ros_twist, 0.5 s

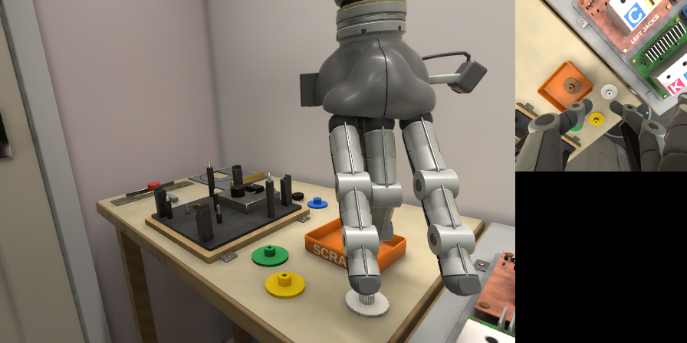R 446 -300 892, 0 0 -100, -88 -48 0, 29, tips 0 -27 176, 30 125 157, 0 25 178, -30 125 157. Camera 138 -383 1028, 79 56 -25, 57 -82 -7

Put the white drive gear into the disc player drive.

twist: {linear: {x: -0.041, y: -0.018, z: -0.053}, angular: {x: 0.01, y: 0.00, z: -1.80}}
gripper: {position: 0.030}
thumb: {thumb_x: 0.000, thumb_y: 0.000, thumb_z: 0.000}
index: {index_x: 0.000, index_y: 0.000, index_z: 0.000}
middle: {middle_x: 0.000, middle_y: 0.000, middle_z: 0.000}
ring: {ring_x: 0.000, ring_y: 0.000, ring_z: 0.000}
